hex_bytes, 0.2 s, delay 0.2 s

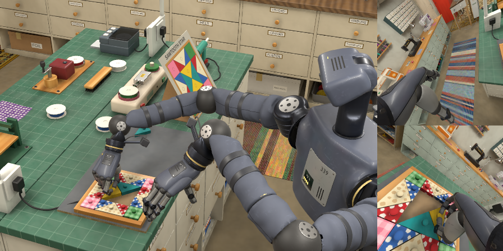R -243 1178 1364, 0 100 0, -39 0 -92, 2, tips 18 34 106, 19 58 108, 7 45 62, -10 42 56, -22 42 51. L -36 893 984, 0 100 0, 94 0 35, 96, tips 15 12 123, 21 -106 124, 4 -106 125, -13 -107 122, -28 -104 102. Camera 2064, 1 56 83, 100 -1 0

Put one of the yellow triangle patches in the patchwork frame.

800800800800800800F108007CE8157FC830808800800800800800800800800800800800800800800800000800800800800800800800800800800800800800800800
